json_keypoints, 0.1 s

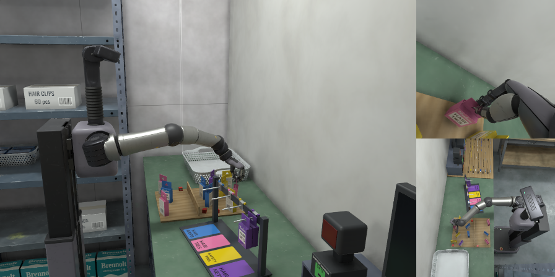R 665 3 125, 0 0 -100, 89 -46 0, 0, tips 13 32 104, 20 42 106, 5 44 105, -9 34 54. Base. Camera 205 -1436 721, 21 94 -26, 98 -21 1
{"arm": {"points": [664.7, 2.9, 244.6, 655.8, 7.7, 124.6, 673.6, -1.5, 124.6], "thumb": [12.7, 32.2, 104.4], "index": [20.1, 42.4, 105.6], "middle": [5.3, 44.3, 105.4], "ring": [-8.6, 33.8, 54.2]}, "base": [0.0, 0.0, 0.000]}

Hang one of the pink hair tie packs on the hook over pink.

{"arm": {"points": [654.6, -2.1, 308.7, 645.5, 2.5, 188.7, 663.5, -6.3, 188.6], "thumb": [13.8, 40.8, 101.5], "index": [19.4, 39.5, 104.0], "middle": [5.2, 40.3, 103.4], "ring": [-8.6, 33.8, 52.4]}}
